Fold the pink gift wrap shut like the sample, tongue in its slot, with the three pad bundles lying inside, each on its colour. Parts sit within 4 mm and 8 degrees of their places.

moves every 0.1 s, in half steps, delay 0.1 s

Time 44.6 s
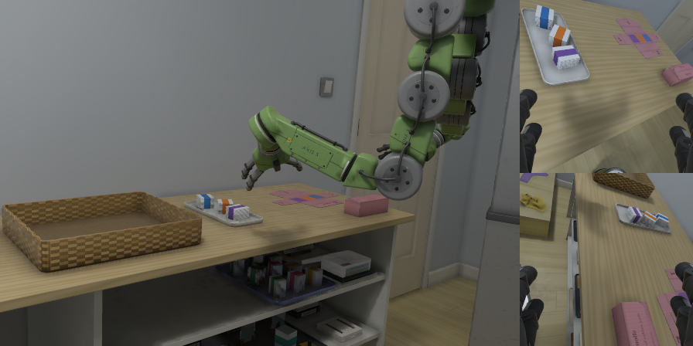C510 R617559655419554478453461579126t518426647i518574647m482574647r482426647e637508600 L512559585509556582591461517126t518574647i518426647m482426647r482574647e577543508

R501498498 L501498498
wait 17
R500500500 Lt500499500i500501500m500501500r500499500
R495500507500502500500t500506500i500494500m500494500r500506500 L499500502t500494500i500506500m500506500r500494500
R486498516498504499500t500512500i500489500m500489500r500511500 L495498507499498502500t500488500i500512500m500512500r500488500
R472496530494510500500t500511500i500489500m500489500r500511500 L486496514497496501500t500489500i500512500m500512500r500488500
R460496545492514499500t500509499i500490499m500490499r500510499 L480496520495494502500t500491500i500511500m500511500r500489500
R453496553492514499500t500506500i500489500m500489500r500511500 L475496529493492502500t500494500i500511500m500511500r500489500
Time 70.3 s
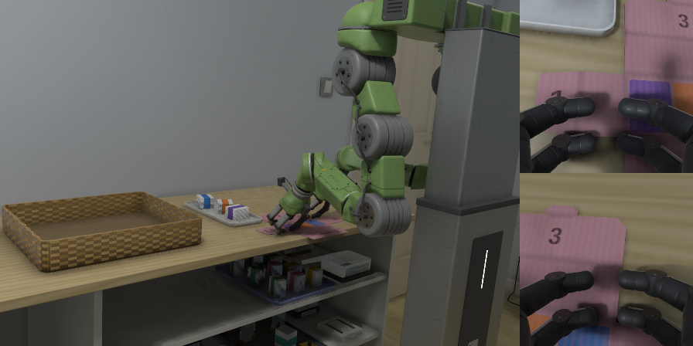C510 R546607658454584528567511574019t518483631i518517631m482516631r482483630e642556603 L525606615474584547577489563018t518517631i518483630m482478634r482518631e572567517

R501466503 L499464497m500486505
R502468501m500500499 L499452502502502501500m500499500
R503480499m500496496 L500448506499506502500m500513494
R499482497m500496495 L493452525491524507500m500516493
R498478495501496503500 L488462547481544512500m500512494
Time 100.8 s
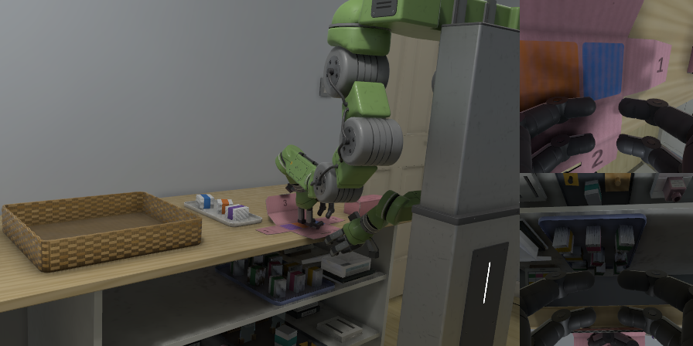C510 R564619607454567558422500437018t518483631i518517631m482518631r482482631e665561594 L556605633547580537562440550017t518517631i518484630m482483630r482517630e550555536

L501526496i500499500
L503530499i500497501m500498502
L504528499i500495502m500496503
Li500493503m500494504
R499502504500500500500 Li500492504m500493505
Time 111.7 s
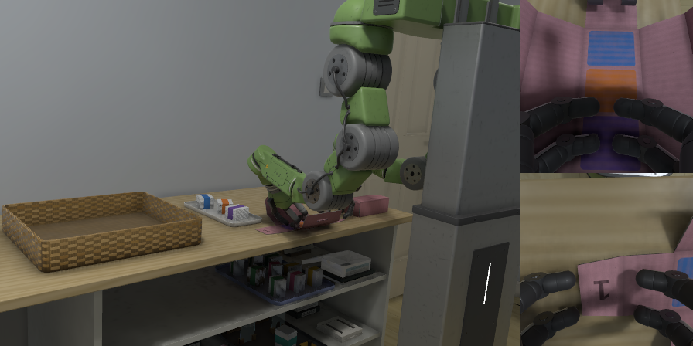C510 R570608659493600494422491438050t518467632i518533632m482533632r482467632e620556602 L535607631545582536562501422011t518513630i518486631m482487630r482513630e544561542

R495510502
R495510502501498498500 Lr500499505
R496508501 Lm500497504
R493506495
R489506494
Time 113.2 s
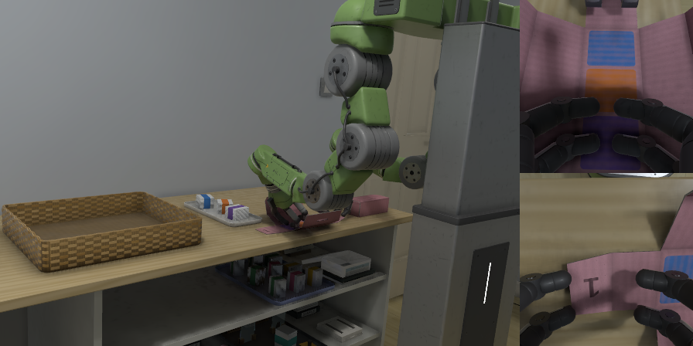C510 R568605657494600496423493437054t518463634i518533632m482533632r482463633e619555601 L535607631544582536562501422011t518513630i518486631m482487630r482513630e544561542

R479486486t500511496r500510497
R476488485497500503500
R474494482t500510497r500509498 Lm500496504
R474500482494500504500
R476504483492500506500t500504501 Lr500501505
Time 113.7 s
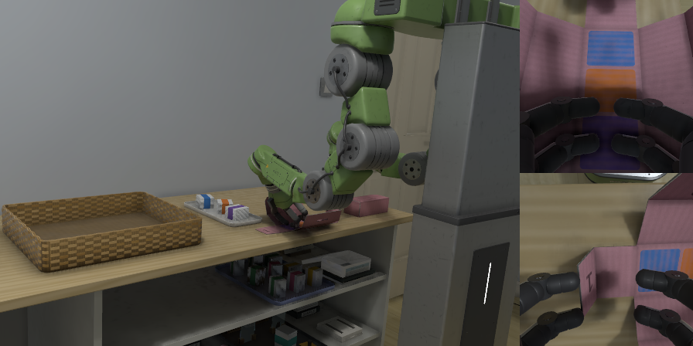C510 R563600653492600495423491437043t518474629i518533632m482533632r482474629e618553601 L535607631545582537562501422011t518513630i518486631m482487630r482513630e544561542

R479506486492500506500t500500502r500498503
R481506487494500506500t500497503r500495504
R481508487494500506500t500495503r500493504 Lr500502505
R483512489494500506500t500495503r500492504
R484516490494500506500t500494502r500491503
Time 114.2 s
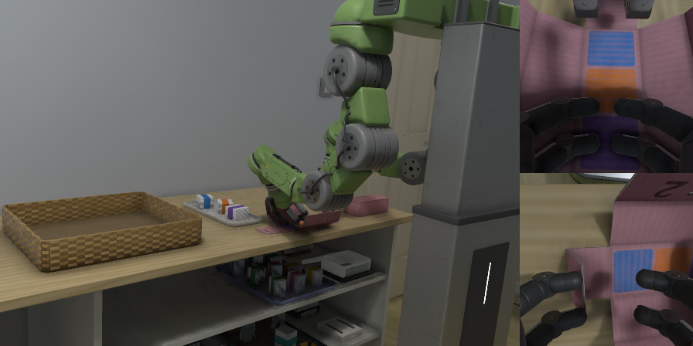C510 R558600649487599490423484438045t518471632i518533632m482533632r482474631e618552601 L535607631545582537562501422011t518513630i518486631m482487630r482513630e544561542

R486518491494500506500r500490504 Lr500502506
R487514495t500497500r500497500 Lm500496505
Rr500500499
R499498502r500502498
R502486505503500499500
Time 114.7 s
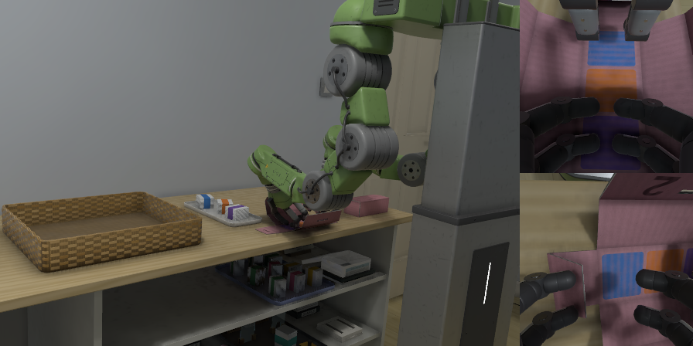C510 R557602648484598487424480438050t518467633i518533632m482533632r482466633e618553601 L535607631545582536562501422011t518513630i518486631m482487631r482513631e544561542

R506484508504500495500t500500499
R510490512505500493500 Lm500495504
R514496515504500495500e499504504
R517500519504500495500 Lr500502505
R517504519503500492500
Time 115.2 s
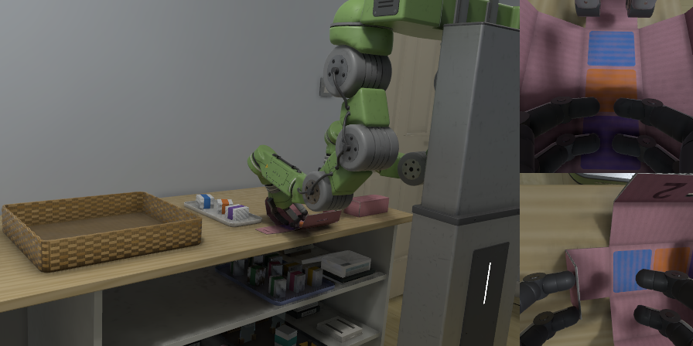C510 R560600651488599491423486438050t518467632i518533632m482533632r482467632e618553601 L535607631545582537562501422011t518513630i518486631m482487631r482513631e544561542

R515506518505500493500 Lm500495504
R514516515504500495500
R512532513504500495500 Lm500494504
R506542508
R496546501
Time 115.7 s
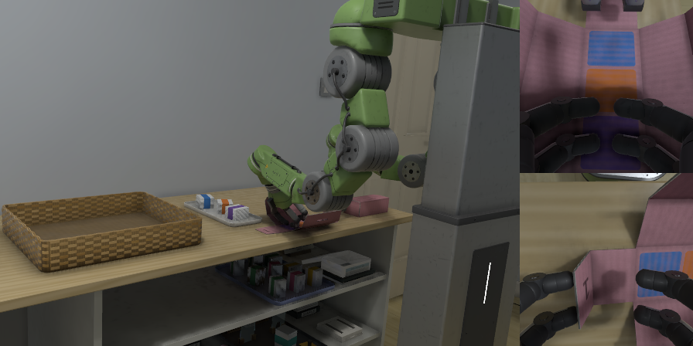C510 R564605654493600495423491437050t518467632i518533632m482533632r482467632e619555601 L535607631545582537562501422011t518513630i518486631m482487630r482513630e544561542

R489536494 Lr500503506
R486520491
R484508490
R484506490t500501501 Lm500494505
R484506490r500500501
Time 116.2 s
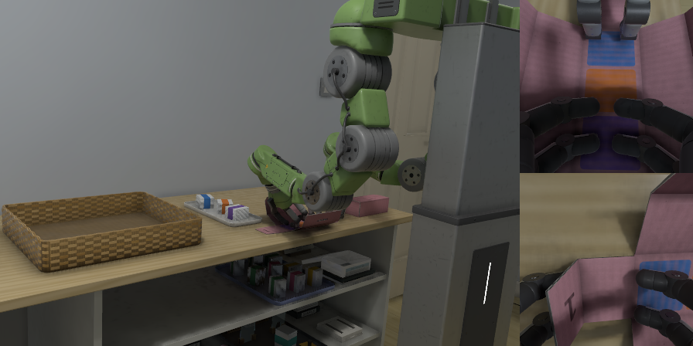C510 R562610652493600495423492437051t518466631i518533632m482533632r482466631e618557600 L535607631545582537562501422011t518513630i518486631m482487630r482513630e544561542

R486506491
R487502493 Lr500504506
R489494494r500503501
R487486493t500504500
R486478493t500506499r500506500
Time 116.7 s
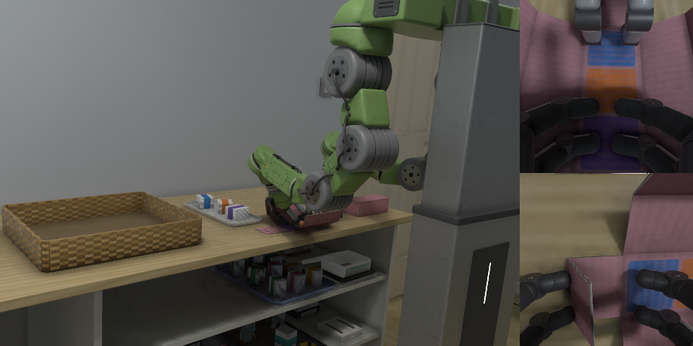C510 R560608651494600495423492437054t518463634i518533632m482533632r482463633e618556600 L535607631545582536562501422011t518513630i518486631m482487630r482513630e544561542

R484474490497500501500r500507499
R481472487497500503500t500509497r500508498
R476472485493500508500r500509498 Lm500493505
R471476481489500513500t500510497r500509498
R469484478486500514500r500509498
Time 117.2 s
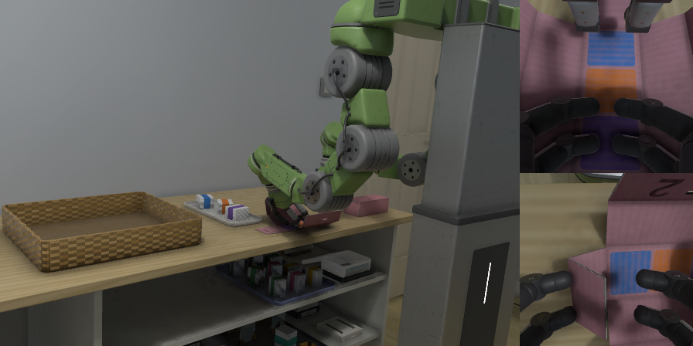C510 R557599648489599492423486438050t518467632i518533632m482533632r482467631e617552600 L535607631545582536562501422011t518513630i518486631m482487630r482513630e544561542

R469492478485500514500t500507499 Lr500505507
R473500482485500514500t500503499r500502501
R476506483486500514500t500497501r500499503
R478510484486500514500t500495501r500496503
R476512483486500516500r500494504
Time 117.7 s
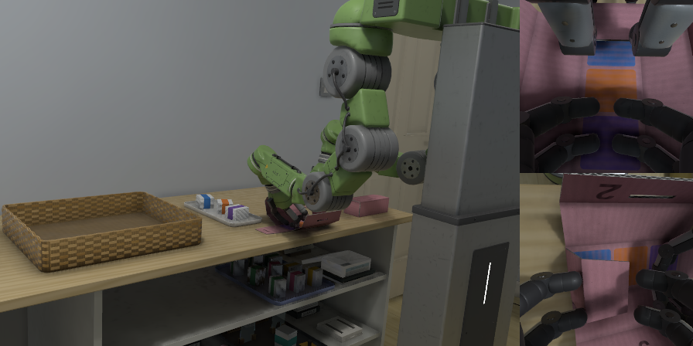C510 R550598642477595481426470440047t518470631i518533632m482533632r482473631e617552600 L535607631545582537562501422011t518513630i518486631m482487630r482513630e544561542

R476514485488500515500t500497501r500494503
R479514488489500513500r500495501 Lr500505507
R484510492492500510500
R492506497496500505500
R502500505501500498500
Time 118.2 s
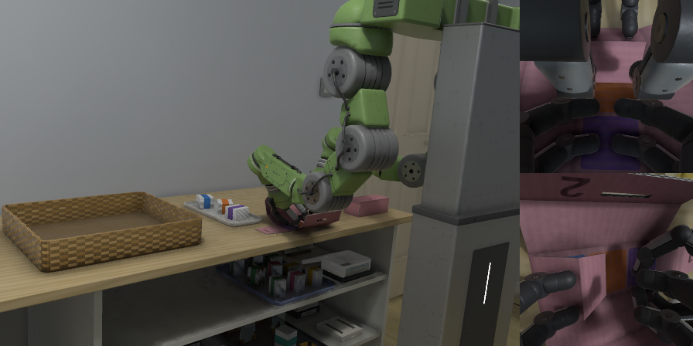C510 R545600639467591474430458443050t518467632i518533632m482533632r482466633e618554600 L535607631545582537562501422011t518513630i518486631m482487630r482513630e544561542

R512494515508500490500 Lr500506507
R522494523512500483500
R527498525513500481500r500500499 Lm500493506
R528506527513500481500
R527516525512500483500
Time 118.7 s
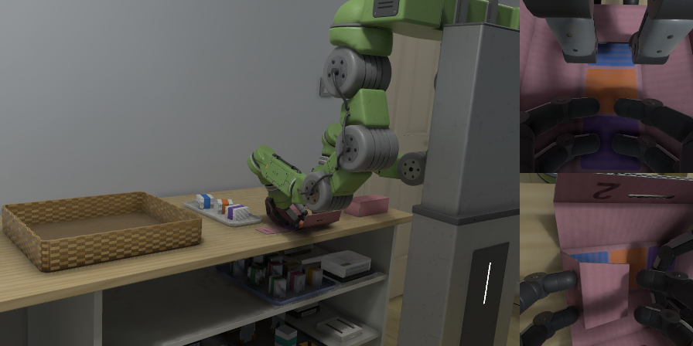C510 R552599644479596483425474439050t518467632i518533632m482533632r482466632e617552601 L535607631545582537562501422011t518513630i518486631m482487630r482513630e544561542

R524506523506500494500r500501500 Lm500492506
R519482519493500508500
R514474515488500515500
R506486508
hold
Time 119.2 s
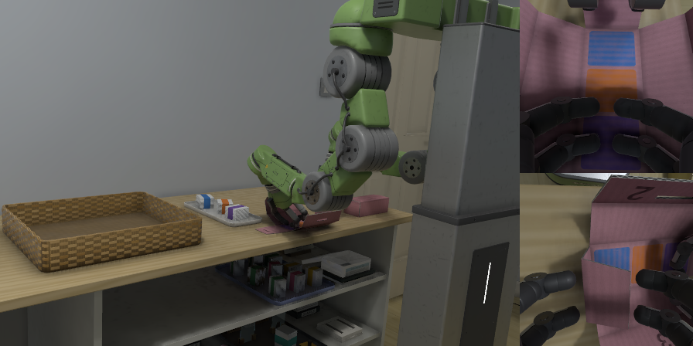C510 R557597648476595481426469440050t518467632i518533632m482533632r482467632e619552601 L535607631545582537562501422011t518513630i518486631m482487630r482514630e544561542

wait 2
Lm500491505
hold
R499506502498500499500
hold
R497504503 Lm500491506
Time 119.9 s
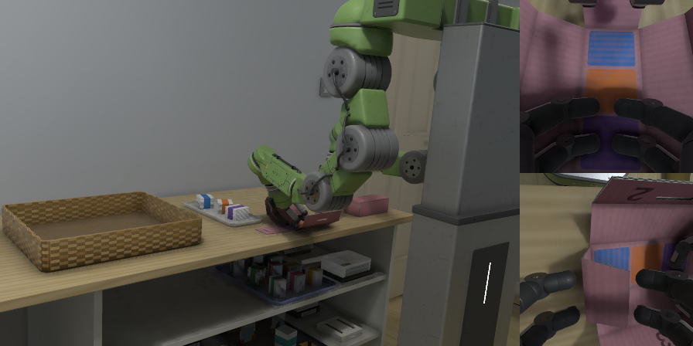C510 R557597648476595481426469440050t518467632i518533632m482533632r482467632e619552602 L535607631545582537562501422011t518513630i518486631m482487630r482513630e544561542

hold
hold
L504520495r500507508
L504506495
L503488497m500491505
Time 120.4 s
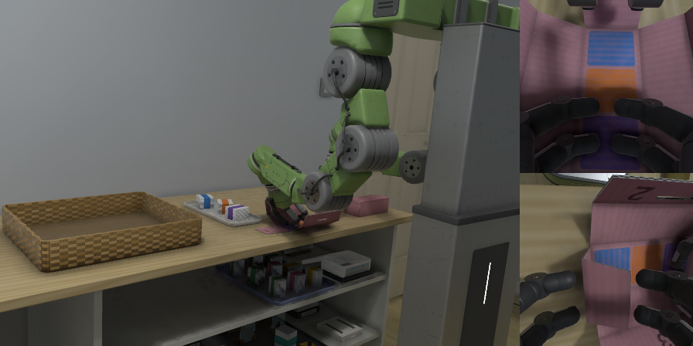C510 R556597648476595481426469440050t518467632i518533632m482533632r482467632e619552602 L535607630545582536562500422011t518513630i518486631m482486631r482512631e545561542

L503474499r500508506
L503476499m500499500r500505502
Lm500506496r500497495
Lm500508495r500495493
Lr500495494
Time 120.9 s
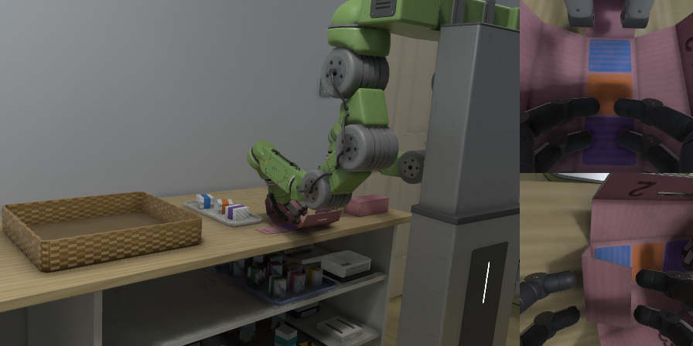C510 R556597648476595481426469440050t518467632i518533632m482533632r482467632e619551602 L535603630546581536562500422011t518513630i518486631m482482633r482517635e544560542

hold
hold
L503500499
L505498498
hold
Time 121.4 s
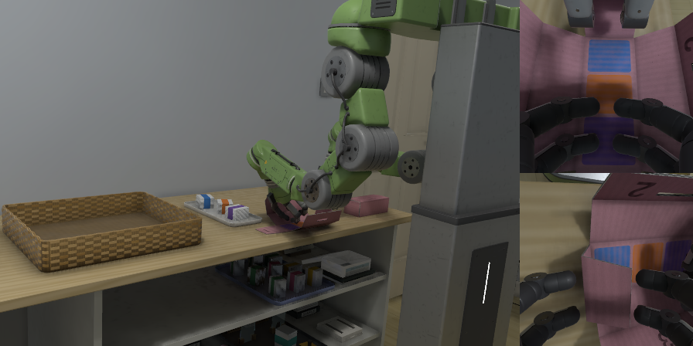C510 R556597648476595481426469440050t518467632i518533632m482533632r482467632e619551602 L535603631546581536562499422011t518513630i518486631m482486631r482514630e545560541

hold
hold
R501482498t500503498i500497499m500497499r500502498 L501482498t500504500i500497500m500497500r500503500
R501462498t500508498i500491499m500492499r500508498e495492507 L498462495498496499500t500509500i500491500m500491500r500509500
R499440497496508499500t500511498i500488499m500488499r500512498e493476508 L486444486487478500500t500514500i500486500m500486500r500514500e499492502
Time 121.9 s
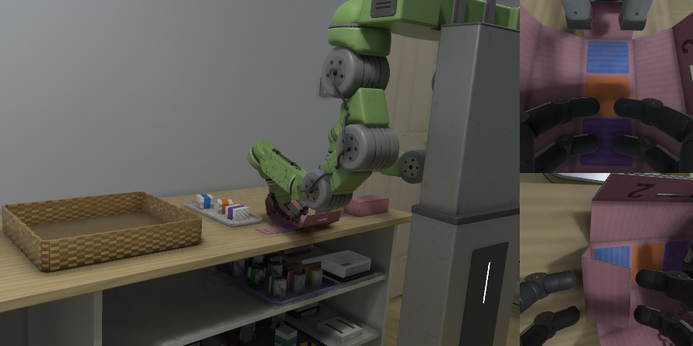C510 R556595648476595481426469440047t518469631i518531631m482531631r482468631e619550602 L535600630546581536562499422014t518515630i518485631m482485631r482515630e545559541

R498430495491518497500t500509500i500488500m500488500r500512500 L473440475477462500500t500516502i500483501m500484501r500516501
R494448492483532494500t500511500i500488500m500488500r500512500 L464452470471452498500
R493474491476546491500t500509500i500495500m500495500r500505500 L463470468469448497500i500493501m500493501r500507501
R490490492474552491500i500495500m500495500r500505500 L461478467468448499500
R488494492474554491500t500495499i500496498m500496498r500504498 L461478467468446501500
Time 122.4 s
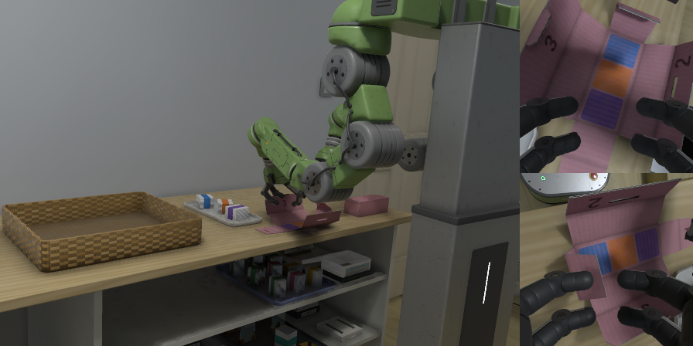C510 R554583647475593474411467468016t518485631i518516631m482517631r482483631e617541604 L527588623534588532587484453050t518533632i518467632m482468632r482532632e545553540

R491498490474554491500t500502496i500484492m500484492r500515493 L463480468468446499500
R491498488473554492500t500502500i500499500m500498500r500502500e501500504 L465482468468446499500e497482501
R491500488473552492500t500506499i500494498m500494498r500506498 L468492471470446500500
R491500490474552491500t500511495i500489493m500488493r500513493e502508501 L470504477471444503500
R491502490472554490500t500500501i500504502m500505502r500496502e504510499 L479522482473444503500
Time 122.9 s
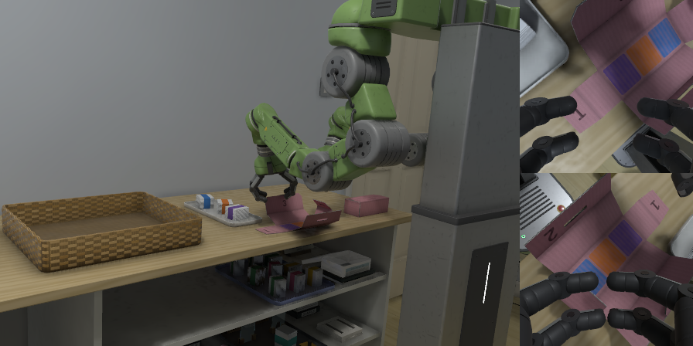C510 R551582644467588466406474523004t518488629i518508628m482508628r482492628e618540605 L516585615521596519597478507050t518533632i518467632m482467632r482533632e544547541

R491504488474554491500t500497503m500507504r500493504e506508494 L488538487477444505500
R491508488474552491500i500509505e510512491 L493554491479444505500e507496498
R491512488474552491500e510516491 L496566494483448507500
R493530489477546494500e511522487 L499568496487464508500e504510499
R494550492480536495500e507514492 L501564498492480506500e504520499
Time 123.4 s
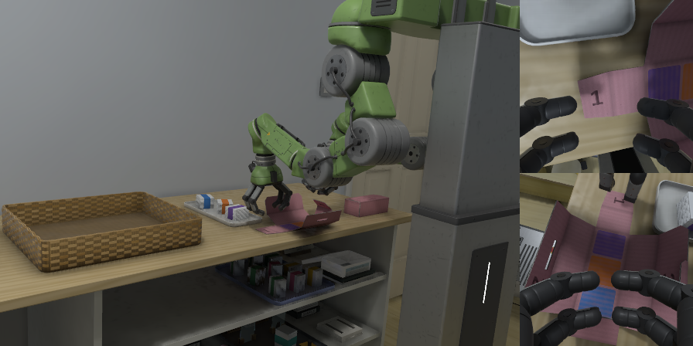C510 R548585641457583463428494569010t518487630i518513630m482513631r482487631e620544602 L513599612510599507581488557050t518533632i518467632m482467632r482533632e545548542

R498564495491520497500 L500546500497490503500
R499572497498508499500 L501530498
R501566498 L501514498501500503500
R503558499
R503542499
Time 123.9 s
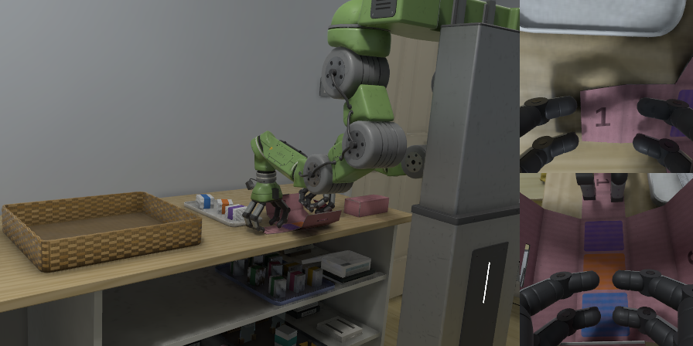C510 R547602641454581463438500578010t518487631i518513631m482513631r482487631e621549601 L512608612507600505578492563050t518533632i518467632m482467632r482533632e545551541

R501528498
R501522498
R501524498
R503530497m500501501
R505536498m500502502r500501502
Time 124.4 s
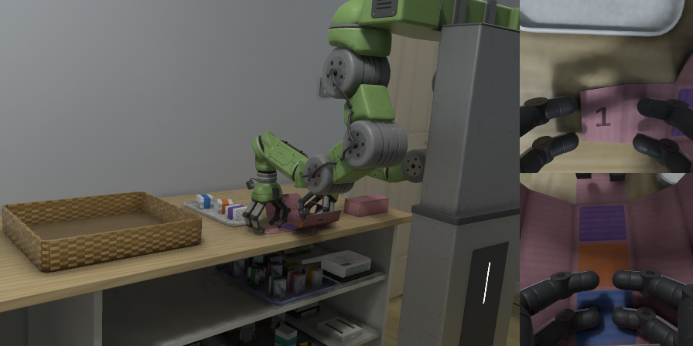C510 R547607641453581464438499578010t518487631i518513631m482512629r482486629e621551601 L513608611507600505578492562050t518533632i518467632m482467632r482533632e545551541

R505536498
Rr500502504
Rm500503504r500503505
Re500524500
Rm500504505r500503506 L501502504
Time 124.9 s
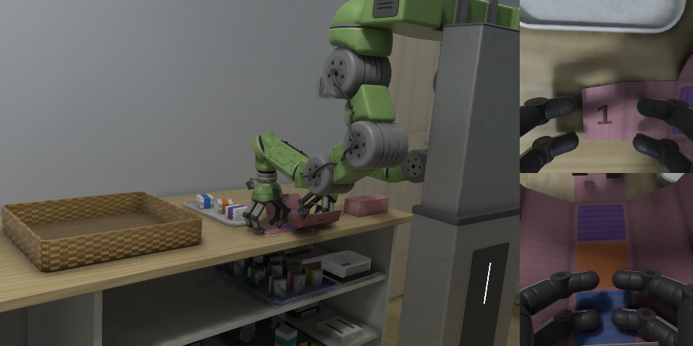C510 R547607641454582465438499579010t518487631i518513631m482512628r482485628e621551601 L513608611507600505578491562050t518533632i518467632m482467632r482533632e545551541

Rm500504505r500503506
Rm500504505r500503506
Rm500505505r500503506
Rm500505506r500503507 L497502508
L496504511
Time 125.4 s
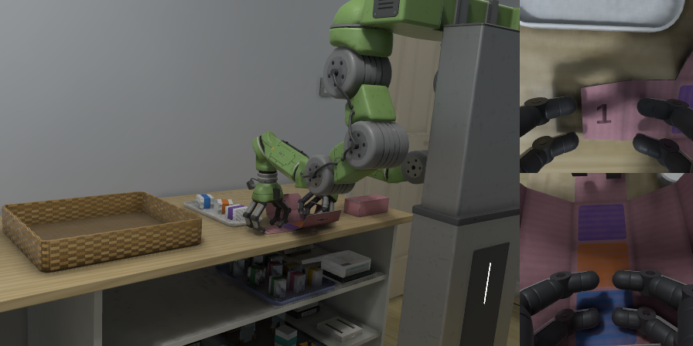C510 R547607641454582465438499579010t518487631i518513631m482512629r482486629e621552601 L513608611507600505578491562050t518533632i518467632m482467632r482533632e545551541

hold
Rm500505505
Rm500506505
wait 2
Rr500502506 L500506506
Rm500507505 L500510506498498499500
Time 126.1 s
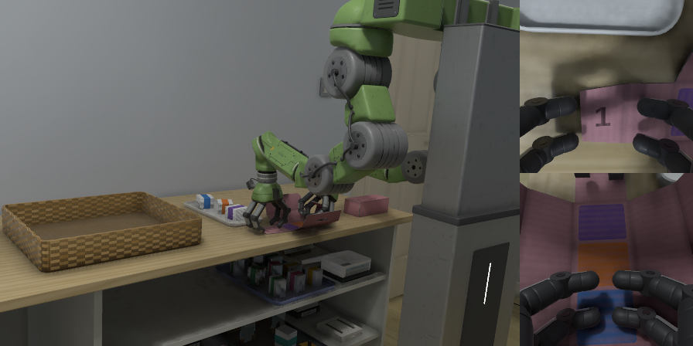C510 R547607641454582465438499579010t518487631i518513631m482512630r482486630e621551601 L513608612507600505578491562050t518533632i518467632m482467632r482533632e545551542

L500512506
L500512506
L502510507
L505506510
Rm500507505 L508506513501500498500
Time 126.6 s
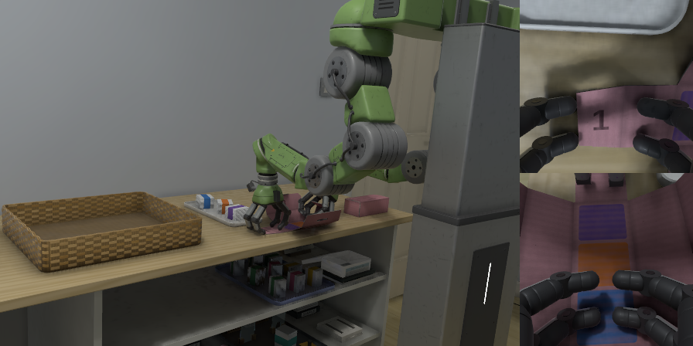C510 R547607641454582465438499579010t518487631i518513631m482513630r482487630e621551601 L514610612506600505577492563050t518533632i518467632m482467632r482533632e545551542

L510506514
Rm500508506r500501507
L505506510
L505500510i500504500m500504500
L505496510i500505500
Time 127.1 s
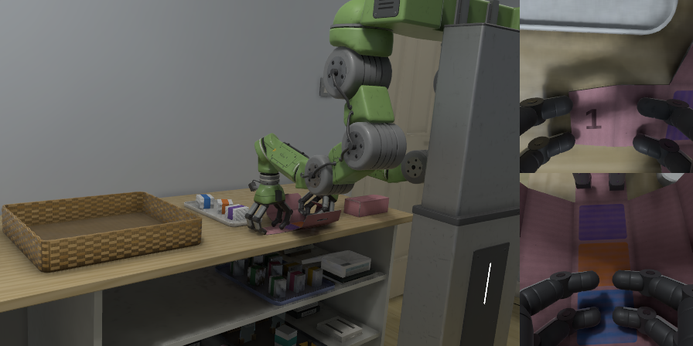C510 R547607641454582465438499579010t518487631i518513631m482513630r482487630e621551602 L515609613507600505577492563054t518533632i518463633m482463633r482533632e545551543

L505492510i500506500m500506500
L505486510i500507499m500507499
Rm500509506r500500507 L508484513i500509499m500508499
L510484514i500509498m500509498
L513484517i500510498m500510498
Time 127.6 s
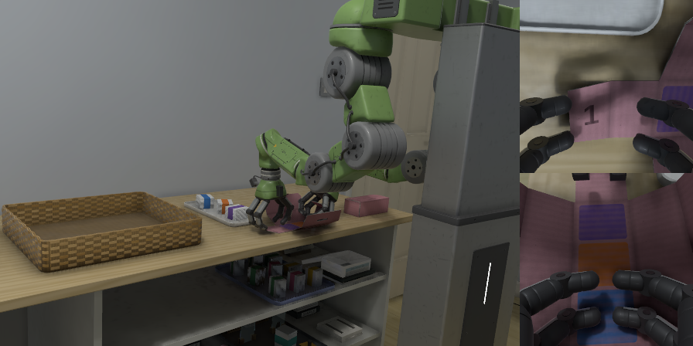C510 R547607641455582466438499579010t518487631i518513631m482513630r482487630e621551601 L515605614506600505577492563054t518533632i518463633m482463633r482533632e545549543

L515486518i500511498m500510498
L518490521i500511498m500511498
Rr500499507 L520494522501500496500i500511498m500510498
L521498525503500492500m500509499
L522504523503500491500m500505500
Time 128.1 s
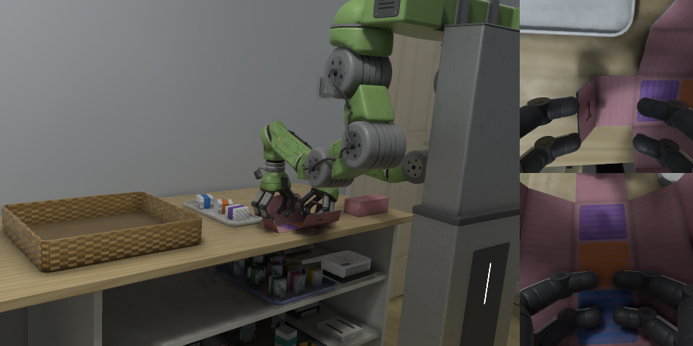C510 R547607641454582465438499579010t518487631i518513631m482513630r482487630e621551602 L520600617508600506577490563044t518533632i518473630m482473630r482533632e545547545

L518508521505500491500i500501501m500501501
Rm500510506r500498507 L516508521505500493500i500498502m500497502
L515510518505500493500i500495502m500495502
L515512518505500493500i500494502m500494502
L511516517505500493500i500493502m500493502
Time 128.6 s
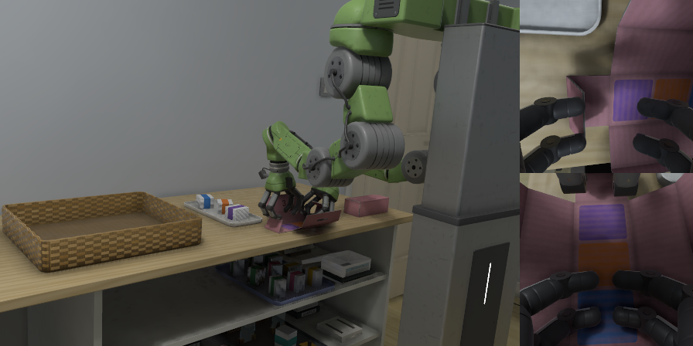C510 R547607641454582465438499579010t518487631i518513631m482513630r482487630e621551602 L525600621513599511576483563044t518533632i518473630m482473630r482533632e545547545

L510518514505500493500i500492503m500492503
L506514513m500495501
Rr500497507 L501506509i500496501m500498500
L497496503497500501500i500498500
L493486502497500503500
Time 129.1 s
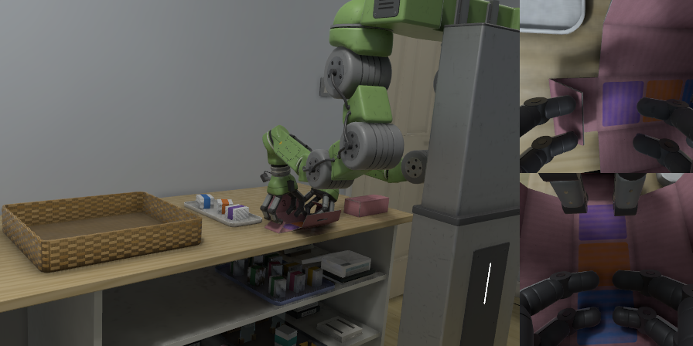C510 R547607641454582465438499579010t518487631i518513631m482513630r482487630e621551601 L526602622515598513576480562052t518533632i518465633m482466632r482533632e545548545

Rm500511506 L488488498494500504500i500501499
L483492494494500504500i500502499m500501499
L480500491494500504500
L480502491494500504500m500501500
Rr500496507e503510499 L480506491494500504500e499508497
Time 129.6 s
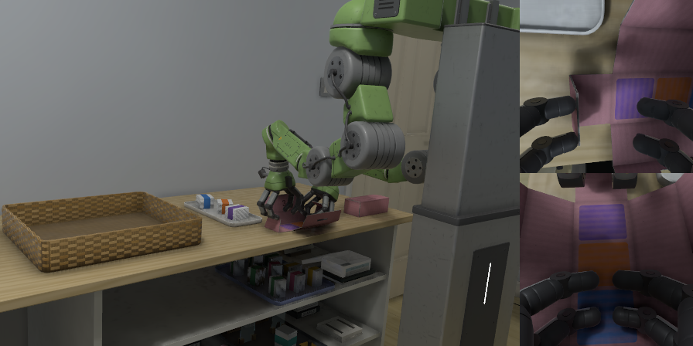C510 R547607641454582465438499579010t518487631i518513631m482513630r482487630e621551601 L522599619511599509576486563051t518533632i518466632m482467632r482533632e545546545

L480510491496500505500
L481522493496500505500
L484538496494500504500
Rm500512506 L493546502
L504546508
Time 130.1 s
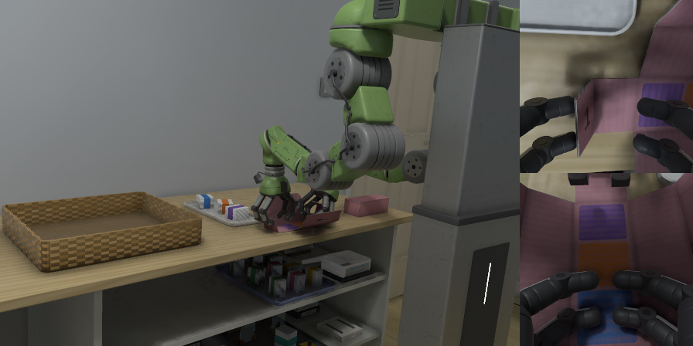C510 R547607641454582465438499579010t518487631i518513631m482513630r482487630e621551601 L519606616507600505577491563051t518533632i518467632m482467632r482533632e545550544

Rr500496507 L508532513
L511516517
L513508517
Rr500495507 L512506515
L512506515
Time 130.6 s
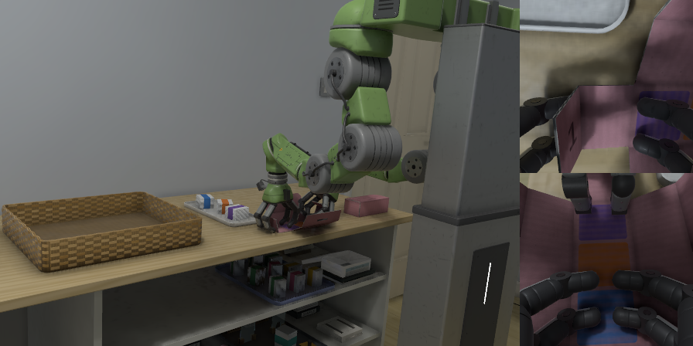C510 R547607641454582465438499579010t518487631i518513631m482513630r482487630e621551601 L522610619507600505577491563051t518533632i518466632m482466632r482533632e545551545

L510504514
L508498513
Rm500513507r500495508 L506492513i500503500m500503500
L506482513i500505500
L508476513i500506499m500506499
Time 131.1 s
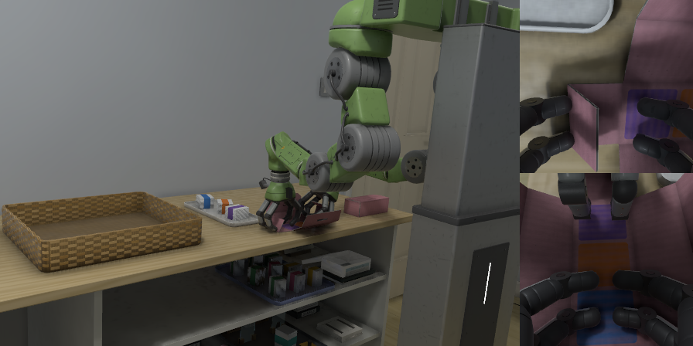C510 R547607641454582466438499579010t518487631i518513631m482513630r482487630e621551601 L523607620507600505577492563054t518533632i518463633m482463633r482533632e546550546

L513474517501500498500i500507499
L516474521504500495500i500508498m500508498
Rr500494508 L519474524508500490500i500509498m500509498
L523478525509500486500i500510498m500510498
L526486528510500484500i500509499m500509499
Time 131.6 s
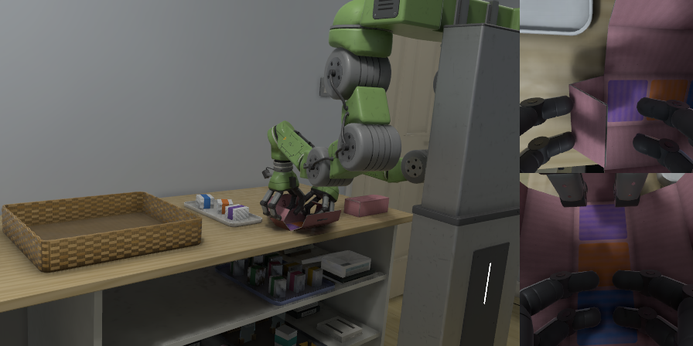C510 R547607641454582466438499579010t518487631i518513631m482513630r482487630e621551602 L527598623511599510576485563050t518533632i518467631m482467631r482533632e546546547

L526494528510502484500
Rr500494509 L521502525510502484500
R503538497m500513508r500494509 L518508521512500483500i500499501m500499501
L520512522512500483500i500497502m500497502
L522514523512500483500i500496502m500496502
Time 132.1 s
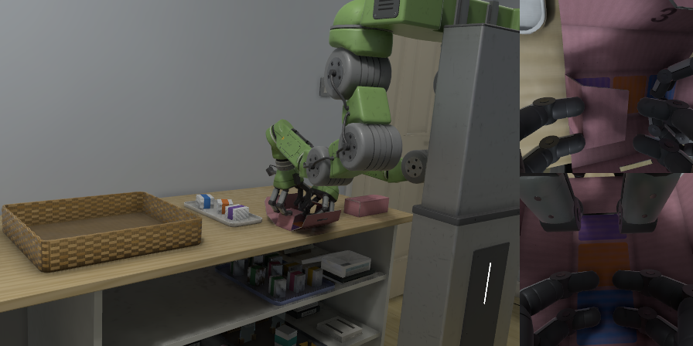C510 R547607641454582466439499579010t518487631i518513631m482513630r482487630e621551601 L534598629524595520574469560044t518533632i518474630m482472631r482533632e545547546

L520516522512500485500i500494502m500495501
L514516520511500487500i500495501
Rr500493508 L507512515505500491500i500496501
Rr500493509 Li500496501
L492498499496500505500m500499500
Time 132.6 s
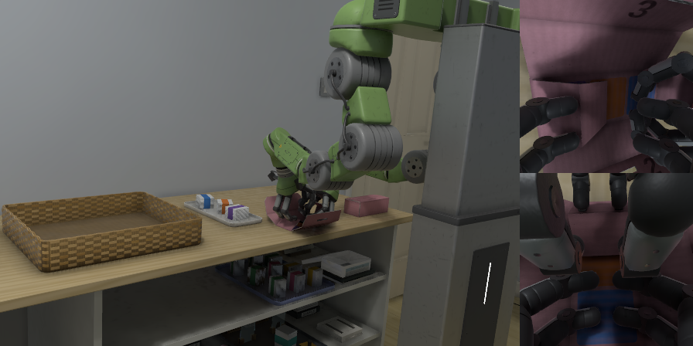C510 R547607641454582466438499579010t518487631i518513631m482513630r482487630e621551601 L538600632533591526570458558050t518533632i518467633m482468632r482533632e545549545

Rm500514508 L480494491490500511500
L472496484486500514500
L466502482485500518500i500500499
L466512482485500518500i500501499
Rr500492508 L470516483486500514500i500502499
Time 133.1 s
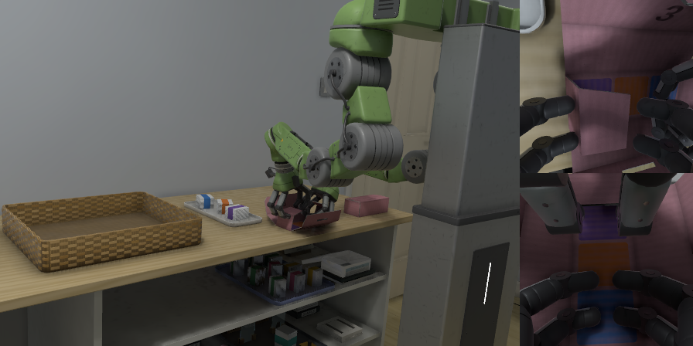C510 R547607641454582466438499579010t518487631i518513631m482513631r482487630e621551601 L531599626520597516575474561051t518533632i518466632m482467632r482533632e545547546

L473502486497500501500
L477480487509500486500
Rr500492509 L485480495509500486500
L493492502
L498500506501500498500
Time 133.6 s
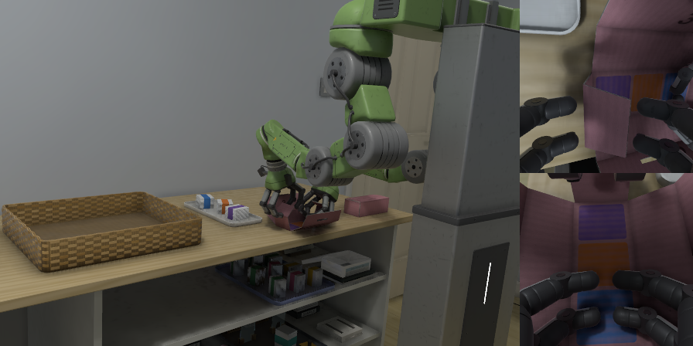C510 R547607641454582466438499579010t518487631i518513631m482513631r482487630e621551601 L526596623524595519574469560050t518533632i518467632m482467632r482533632e545546543

hold
hold
R503530497 L493488502497500503500
R503518497e503512499 L488466498495500507500
R501500496 L473446486495500513500
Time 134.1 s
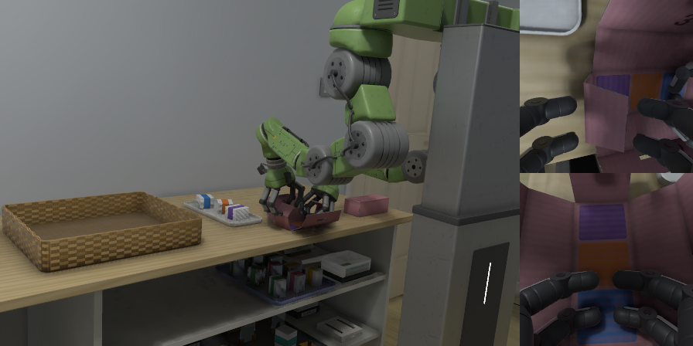C510 R547606641455582465438499579010t518487631i518513631m482515632r482487632e621552601 L525593622522596519574471561050t518533632i518467632m482467632r482533632e545544543

R499484496m500512506r500491507 L458432470496498524500
R498472493r500492504 L441432464500498534500
R497462490m500498498r500497499 L428440464509498539500
R494446487500500500500m500490494r500505494 L418456485519500541500
R488428487501502498500m500489494r500507493 L414472516530502541500
